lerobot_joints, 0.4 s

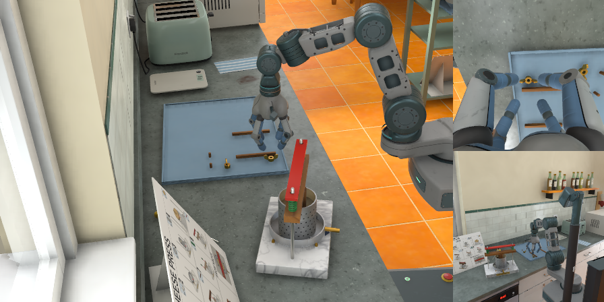R joints -11 19 15 102 0 62 35, 595 -22 991, 1 0 -100, 74 -68 0, 56, tips 0 -38 157, 37 0 157, 0 37 157, -37 0 157. Torso joints 596. Base. Camera 664 1515 1927, 4 -85 -53, -100 -1 -6
{"j1.pos": -10.6, "j2.pos": 18.9, "j3.pos": 14.9, "j4.pos": 102.3, "j5.pos": -0.4, "j6.pos": 62.4, "j7.pos": 34.6, "grip.pos": 35, "thumb_x.pos": 0.0, "thumb_y.pos": -37.5, "thumb_z.pos": 157.2, "index_x.pos": 37.2, "index_y.pos": 0.0, "index_z.pos": 157.4, "middle_x.pos": 0.0, "middle_y.pos": 37.4, "middle_z.pos": 157.3, "ring_x.pos": -37.1, "ring_y.pos": 0.0, "ring_z.pos": 157.2, "t1.pos": 595.9, "forward.pos": 0.0, "left.pos": 0.0, "turn_left.pos": 0.0}

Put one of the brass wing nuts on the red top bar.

{"j1.pos": -10.6, "j2.pos": 19.0, "j3.pos": 15.4, "j4.pos": 103.2, "j5.pos": -0.4, "j6.pos": 60.9, "j7.pos": 34.4, "grip.pos": 26, "thumb_x.pos": 0.0, "thumb_y.pos": -26.5, "thumb_z.pos": 157.2, "index_x.pos": 25.2, "index_y.pos": 0.0, "index_z.pos": 157.4, "middle_x.pos": 0.0, "middle_y.pos": 25.4, "middle_z.pos": 157.3, "ring_x.pos": -26.1, "ring_y.pos": 0.0, "ring_z.pos": 157.2, "t1.pos": 595.9, "forward.pos": 0.0, "left.pos": 0.0, "turn_left.pos": 0.0}
